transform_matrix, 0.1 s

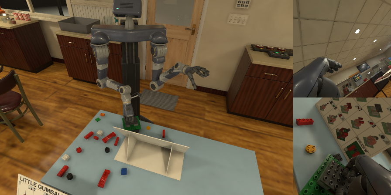R 369 -17 54, -1 -1 -100, 99 16 -1, 20, tips 16 21 107, 17 68 108, 7 43 75, -10 40 66, -21 39 60. L 467 390 448, 89 24 -38, -36 -9 -93, 96, tips 15 12 123, 21 -106 124, 4 -106 125, -13 -107 122, -28 -104 102. Base. Camera 1244 -9 955, -78 10 -61, 10 99 3
right matrix: -0.158 0.987 -0.013 0.369 0.987 0.158 -0.008 -0.017 -0.006 -0.014 -1.000 0.054; gripper: 0.020; thumb: 0.016 0.021 0.107; index: 0.017 0.068 0.108; middle: 0.007 0.043 0.075; ring: -0.010 0.040 0.066; little: -0.021 0.039 0.060
left matrix: 0.260 -0.363 0.895 0.467 -0.966 -0.095 0.242 0.390 -0.003 -0.927 -0.375 0.448; gripper: 0.096; thumb: 0.015 0.012 0.123; index: 0.021 -0.106 0.124; middle: 0.004 -0.106 0.125; ring: -0.013 -0.107 0.122; little: -0.028 -0.104 0.102
base: 0.000 0.000 0.000

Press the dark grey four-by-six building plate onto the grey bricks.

right matrix: -0.360 0.933 -0.003 0.385 0.933 0.360 -0.002 0.034 -0.001 -0.003 -1.000 0.048; gripper: 0.018; thumb: 0.016 0.023 0.105; index: 0.017 0.066 0.106; middle: 0.007 0.043 0.072; ring: -0.010 0.040 0.064; little: -0.021 0.040 0.058
